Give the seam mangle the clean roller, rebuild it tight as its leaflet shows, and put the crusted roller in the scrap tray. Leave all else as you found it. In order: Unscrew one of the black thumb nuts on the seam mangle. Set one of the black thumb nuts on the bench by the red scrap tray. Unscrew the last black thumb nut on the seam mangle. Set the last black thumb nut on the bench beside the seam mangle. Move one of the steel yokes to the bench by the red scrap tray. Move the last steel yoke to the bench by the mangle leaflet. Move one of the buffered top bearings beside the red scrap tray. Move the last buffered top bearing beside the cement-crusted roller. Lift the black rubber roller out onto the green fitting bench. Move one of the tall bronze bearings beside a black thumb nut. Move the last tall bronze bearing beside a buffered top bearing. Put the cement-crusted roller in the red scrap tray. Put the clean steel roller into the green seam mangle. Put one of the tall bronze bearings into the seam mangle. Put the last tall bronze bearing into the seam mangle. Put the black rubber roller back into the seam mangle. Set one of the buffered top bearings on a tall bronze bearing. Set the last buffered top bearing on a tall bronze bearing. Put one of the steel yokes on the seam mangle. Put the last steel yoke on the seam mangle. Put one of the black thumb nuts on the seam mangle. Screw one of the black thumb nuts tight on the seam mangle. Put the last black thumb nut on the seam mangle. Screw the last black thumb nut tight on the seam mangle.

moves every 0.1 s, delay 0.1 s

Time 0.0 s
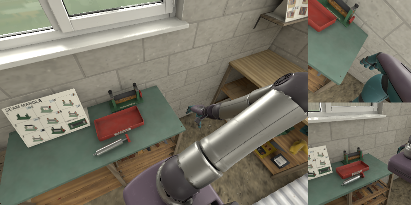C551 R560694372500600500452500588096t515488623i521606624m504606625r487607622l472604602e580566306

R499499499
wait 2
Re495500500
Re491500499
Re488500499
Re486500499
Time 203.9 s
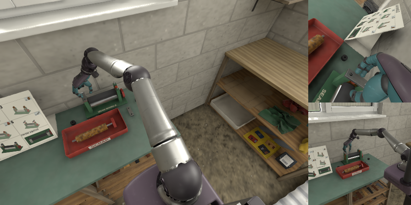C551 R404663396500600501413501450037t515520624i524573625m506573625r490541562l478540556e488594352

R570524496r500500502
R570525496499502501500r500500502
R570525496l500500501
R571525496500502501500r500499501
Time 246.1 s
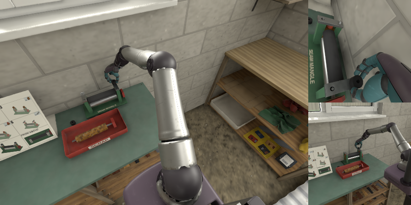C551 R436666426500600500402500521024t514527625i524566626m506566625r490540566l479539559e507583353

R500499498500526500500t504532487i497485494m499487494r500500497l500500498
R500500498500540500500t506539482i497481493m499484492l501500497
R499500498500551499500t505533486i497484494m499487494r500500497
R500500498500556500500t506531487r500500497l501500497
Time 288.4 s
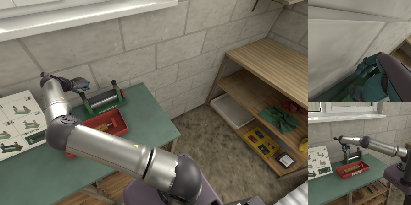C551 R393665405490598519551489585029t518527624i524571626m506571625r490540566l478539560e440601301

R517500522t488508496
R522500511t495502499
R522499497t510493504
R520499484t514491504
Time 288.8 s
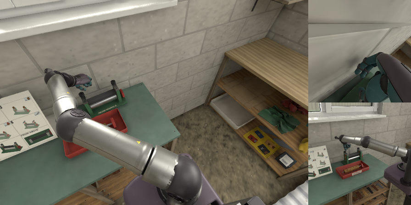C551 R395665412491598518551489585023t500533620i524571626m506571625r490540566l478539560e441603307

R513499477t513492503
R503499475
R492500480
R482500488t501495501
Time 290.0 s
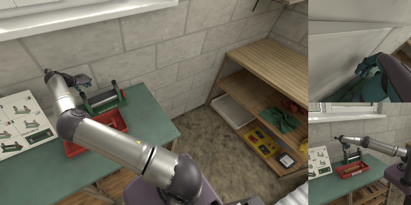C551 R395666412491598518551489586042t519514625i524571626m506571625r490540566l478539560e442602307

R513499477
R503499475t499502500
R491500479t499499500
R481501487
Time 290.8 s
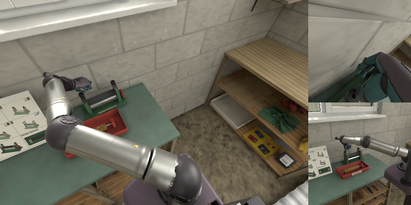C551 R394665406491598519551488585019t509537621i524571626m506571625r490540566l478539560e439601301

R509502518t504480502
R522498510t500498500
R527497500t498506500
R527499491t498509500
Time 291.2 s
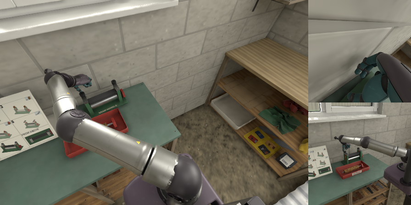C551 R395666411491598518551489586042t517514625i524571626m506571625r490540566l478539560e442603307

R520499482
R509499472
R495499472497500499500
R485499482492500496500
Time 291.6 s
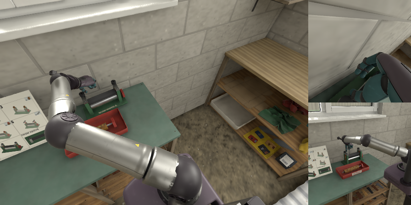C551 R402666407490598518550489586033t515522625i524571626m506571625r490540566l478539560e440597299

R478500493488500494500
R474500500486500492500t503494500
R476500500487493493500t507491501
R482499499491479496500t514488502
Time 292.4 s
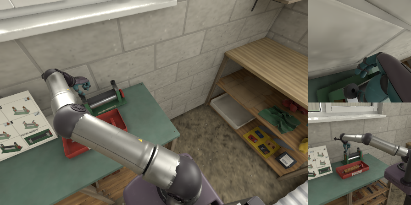C551 R394666403502600499521500598033t501523622i524571626m506571625r490540566l478539560e443595306

R499500500501438501500t521503500
R503500500501438501500t499506500
R502497499501438501500t488508500
R502495500501438501500t487506500e567493573
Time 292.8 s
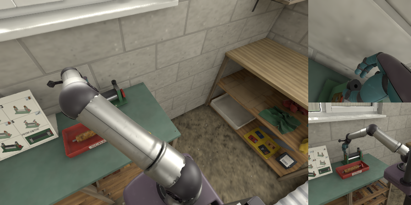C551 R393667402501600498453502588040t532516624i524571626m506571625r490540566l478539560e456577315

R504494504501437502500t484504501e562515572
R506493508501438502500t481500501
R505494507500454503500t483501500
Rt484504498
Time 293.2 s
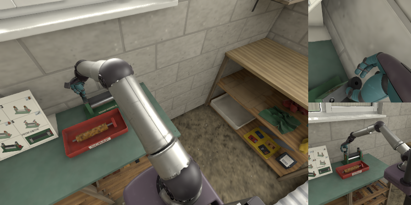C551 R392667401503600500407503535035t522521625i524571626m506571625r490540566l478539560e475578337

R502497501500490502500t496501499
Rt503500500
Rt506499501
hold
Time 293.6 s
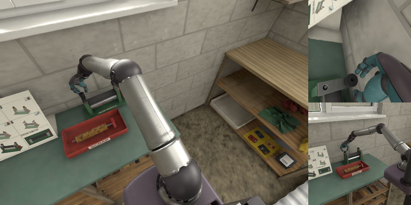C551 R392666402501600501401501514032t511524624i524571626m506571625r490540566l478539560e479583343

R502499500500501501500t502505500i500494500m500495500
R502499499500502501500
R502499499500505500500t501505500i500494500m500495500
R503499499500510500500t500504500i500496500m500496500
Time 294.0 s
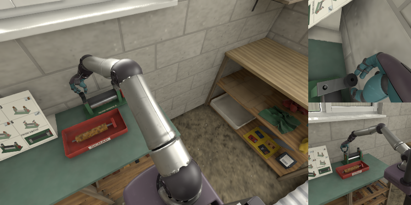C551 R393666402500600500401500514026t515526624i524567626m506567625r490540566l478539560e480583343

R503499496500522500500t500504499i500497499m500498499
R504500494500539500500t502517495i499491497m500493497r500500498l501501498
R505500492500552500500t503524491i498488495m499490495r500500497
R504499491500558500500t506524491i498487496m499490496l501501497
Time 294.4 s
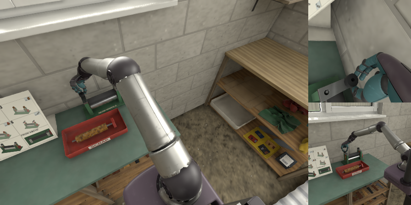C551 R393666401501600500407501536017t513531624i524563625m506563624r490540565l479539559e477577337

R502499491500559500500i497485495r500500497
R499498492501559500500t511517494i497482494m500497499r500500497l500500498
R497497493501561500500t512511497i497486496m500500501l500500498
R494496494502562500500t512506499i498488497m501503502r500500497l500500498
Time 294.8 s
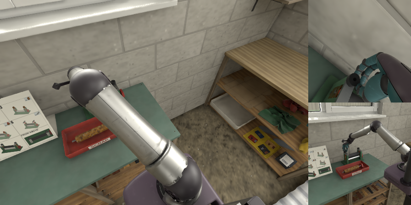C551 R395666400500600498450502586006t508538621i524565625m505553620r490540562l479540556e458574314

R494496495502563499500t512503500i498491498m501505503l500501498
R493496495502562499500t512502500i499493498m500506502r500501497l500501498
R494497495502549499500t511501500i499496499m500505502l500501498
R494498496502529500500t509501501i500498500m500504502r500501499
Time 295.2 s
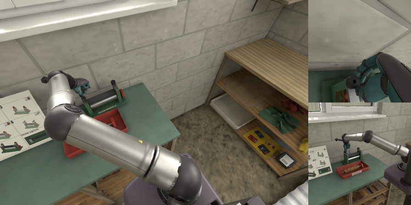C551 R395666399500600499519501598011t507533623i524562625m506557623r490541559l478541553e442592302

Rt509501501i500499500r500501500l501500500
Rt509501501m500502501r500501502l501499502
Rt509500500r500500503
Rl500499503
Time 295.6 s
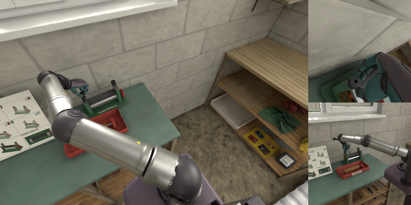C551 R394666399500600500543500590017t506531623i524564626m506561625r490542558l479541553e441600305

Rt506501500i500498499l500500501
Rt501501501i500499500r500500499l500500499
Rt497501500i500501500m500501500r500500498
Rt497499500i500503500m500503500
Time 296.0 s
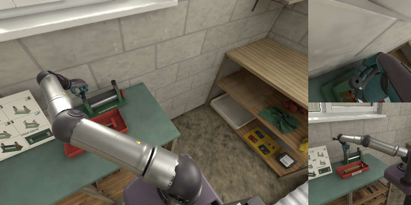C551 R393666398500600500544500590021t509528624i524565626m506563625r490541560l478540555e441600305

Rt499496499i500506499m500506499r500501500
Rt504494500i499507500m500508500r500500502l500500502
Rt506495500i500504499r500499504l501498503
Rt507498501i500501500m500502501r500499505
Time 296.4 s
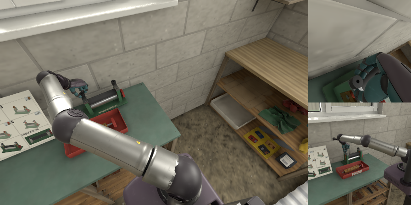C551 R393666398500600500543500590030t507525624i524570626m506569625r490542560l478540554e441600305

Rr500499504l501499503
Ri500499500
Rt501500500r500500502
Rt501500500l500500501
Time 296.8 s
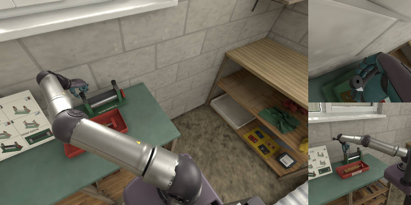C551 R393666398500600500543500590034t514523625i524571625m506571626r490540565l479538558e441600305

hold
Rl500501501
R501498500500499500500t500501500i500499500m500499500
R501498500500485500500
R501499500500465500500
R502499500500447500500
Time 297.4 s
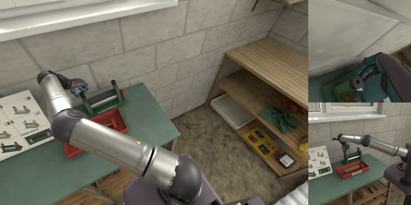C551 R393666398500600500535500594032t515523625i524570625m506570626r490540566l479539559e442599304

R503500499500438500500
R502500499500436500500
R501500499501437501500
R500498499501439501500
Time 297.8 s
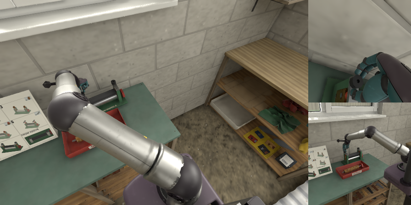C551 R393667399501600498468502595032t515523625i524570625m506570626r490540566l479539559e449581305

R500497499501441502500
R501496500501444502500
R501495501501460503500t499499500
hold
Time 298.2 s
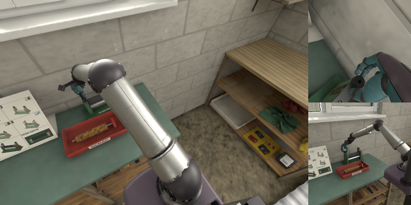C551 R393667398502600500416502554031t515524624i524570625m506570626r490540566l479539559e469573327

R501496500500492502500
hold
hold
hold
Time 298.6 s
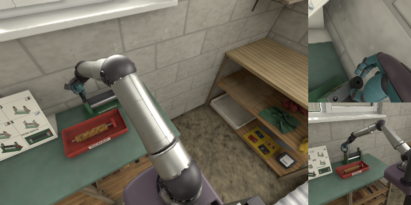C551 R392666398500600500410500544032t515523624i524570625m506570626r490540566l479539559e476574334

R502499500500501500500t500505500i500495500m500494500
R502499500500503500500
R502499500500507500500t500505500i500495500m500494500
R501500499500514500500t500504499i500499500m500498499
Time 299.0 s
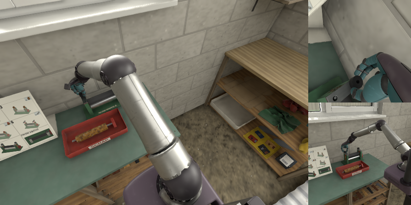C551 R393666398500600500411500545025t515526625i524566625m506565626r490540566l479539559e476574334

R501501499500529500500t502520494i499492498m500492496r500500498l500500498e465495462
R501501499500543500500t504533487i498485495m500485493r500500497
R501500499500553500500t506540481i497481492m499481490l501500497
R501499500501558500500t508539482r500500497
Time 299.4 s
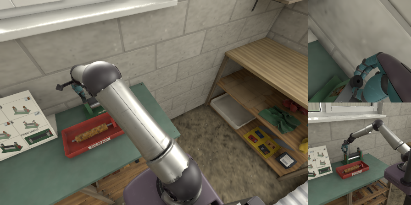C551 R393666398500600499432501573020t511529624i525564625m507564625r490540564l479539558e466572324

R501497500501561499500t510537483i496481493m499480491r500500497l501501498
R501497500502565499500t513535485i497484495m500481492l500500498
R501497500502565499500t515533486i497486495m499483493r500500497l500500498
R501497499502558499500t517529489i497489496m497485494l500500498
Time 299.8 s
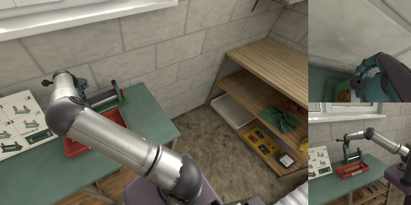C551 R393666399500600498495502600019t505529623i525561625m508565625r491540561l479540555e447584303

R502497500502550499500t519522493i498494498m497487495r499500497l500501498
R504497500501543499500t517515496i498498499m499489496l500501498
R505497499500532499500t515511498i498499500m500491497r500501498l500501498
R506498499t514510498i498500500
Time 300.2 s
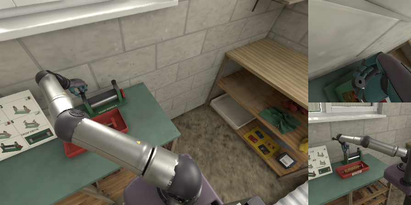C551 R392666399500600500549500587019t511530623i525561624m506568626r490540558l479541552e442602306

Ri498498499m500487495l500501499
Rt502517495i499493498m500487495r499502499
R503499499500501500500t501521493i499490497m499485494
R503499499t500525491i498489496m499484493
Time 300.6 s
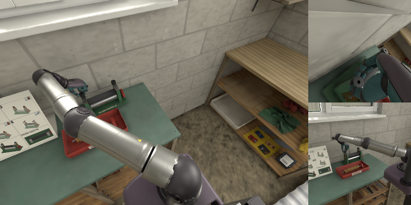C551 R393666398500600500558500581020t520529624i523563625m507565626r490542557l478542551e443607312

Rt500524491
Rt500515496i499494498m500490496
R504499499499499500500t500502500i500499500m500498500
R503499499499493500500t501498500i501502500m500502500
R503499499499481500500t500496500i500504500m500504500
R503499499499469500500t500496500i500505500m500505500
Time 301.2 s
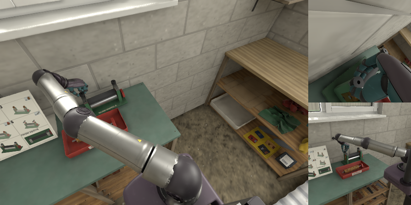C551 R393666399500600500557499582022t519528624i524563625m506566626r490543556l478542551e443606311

R502499498500460501500
R502499499500451501500t499499500i500503500m500502500r500499502l500499501
R502500499500442501500t497499500r500500504l500500503
R502500499500437500500m500500499r500499503l500499504
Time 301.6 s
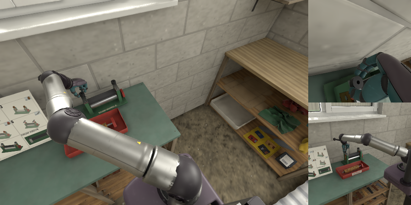C551 R393666399500600499519501598030t519524624i524568625m506571626r490542557l478542551e442593302

R502500498501438501500i500501500
R501499498501439501500t498500500r500500502l500500503
R500497498501441502500r500500502l500500502
R500497499501441502500t498499500e566491573
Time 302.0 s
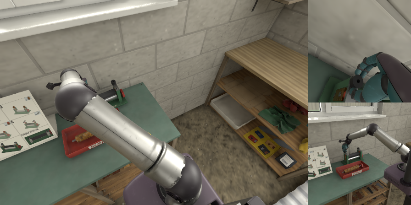C551 R393667399501600498451502587031t517524624i524569625m506570625r490542560l478541555e456575312

R500496499501439502500r500500502l501500501
R500496500501433503500t497498500r500500502
R501495502500439503500l501500501
R503495504500459504500l500499501
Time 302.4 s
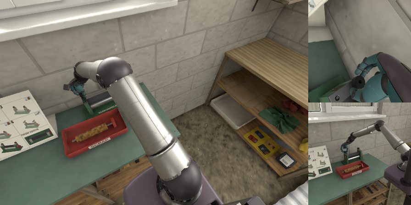C551 R392667397503600499406503535031t516524624i524570625m506570625r490542563l478541557e475576335

Rr500499501
Rt501500500r500499502l500499501
hold
hold
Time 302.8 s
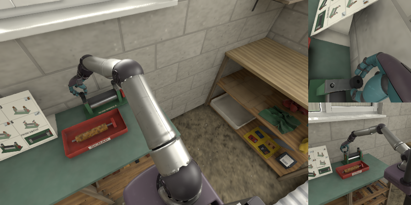C551 R393666398500600500400500500032t514523624i524570625m506570625r490541564l478540558e480584344

R501499500500501500500t500504500i500497500m500496500r500500501l501500501
R501499499500503500500m500495500
R501499499500508500500t500504500i500497500
R501499499500515500500t500504500i500497500m500495500
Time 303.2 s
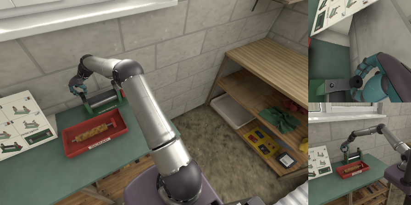C551 R393666398500600500400500501027t515526624i524568625m506567625r490541566l479539559e480584344

R501499499500531500500t500499500i500497500m500499500
R501500498500547500500t501507499m500497499
R501500498500557500500t503526491i498489497m499489495r500500498l500500498
R502499499501560500500t506543480i497482493m499481491r500500497
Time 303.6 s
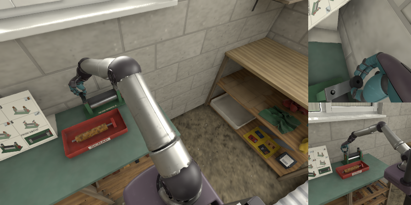C551 R392666398501600499405501531024t514526624i524565625m506565625r490541566l479539560e478577337

R501498500501559500500t509545477i497480492m499478489l501500497
R502497502502559500500t513543478i497480492m499476488r500500497
R503496503502560499500t515540481i497484494r500500497l501501498
R503496502502563499500t518535484i497488496m495479491l500500498
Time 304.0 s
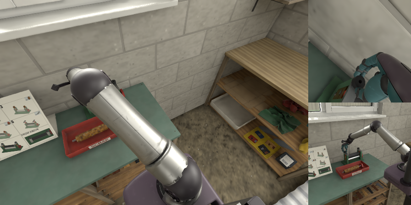C551 R393667398500600498445502584018t505531623i525560624m510567625r490541563l479540557e459574315

R504495502502564499500t522529489i497493498m493481493r500500497l500500498
R506495502502563498500t525521493i498499499m494484494l500500498
R506495502502558498500t522514497i498503500m498487495r500501497l500501498
R508496502501542498500t517509498i498506501m498487495r500501497l500501498
